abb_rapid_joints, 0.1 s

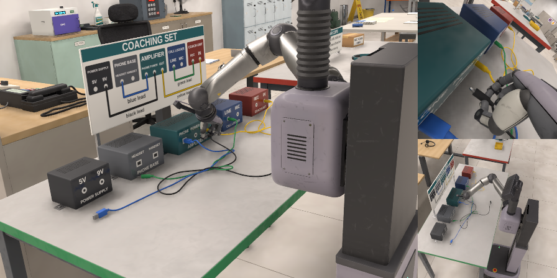R joints 126 37 30 99 80 74 -28, 537 -291 36, 26 -1 -97, -5 -100 0, 0, tips 15 30 89, 16 47 90, 5 34 53, -8 34 52. Torso joints 677. Base. Camera -312 862 546, 56 -76 -34, -82 -57 -6
MoveAbsJ [126.0,36.9,29.6,98.6,80.3,73.7,-27.6], vmax, fine, tool0;
g_MoveTo 0.0;
Set_thumb [15.0,30.0,88.5];
Set_index [15.9,46.9,89.7];
Set_middle [5.0,33.7,53.4];
Set_ring [-8.3,33.6,52.2];
Set_torso [677.0];
Set_base [0.0,0.0,0.0];

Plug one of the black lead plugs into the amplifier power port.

MoveAbsJ [122.7,34.6,30.9,92.7,81.5,72.8,-29.3], vmax, fine, tool0;
g_MoveTo 0.2;
Set_thumb [19.6,55.2,69.3];
Set_index [21.8,23.1,68.1];
Set_middle [5.0,33.7,53.3];
Set_ring [-8.3,33.6,52.0];
Set_base [0.1,0.1,0.0];
